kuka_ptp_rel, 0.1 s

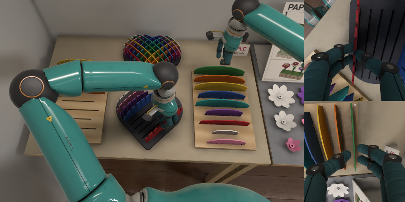R joints 132 35 -88 59 106 -89 46, 626 -26 125, 5 -1 -100, 99 9 5, 10, tips 0 -14 146, 12 13 147, -12 13 147. L joints -39 140 78 122 -63 74 119, 370 159 80, -12 -6 -99, 63 77 -12, 0, tips 0 8 144, 12 -6 146, -12 -6 146. Torso joints 355. Base. Camera 58 170 819, 46 5 -89, 12 -99 1

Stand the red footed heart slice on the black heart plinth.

R: GRIP(10.1)
L: PTP_REL {A1 0.02, A2 -0.22, A3 -0.07, A4 -0.02, A5 0.01, A6 0.09, A7 -0.22}
L: GRIP(0.5)
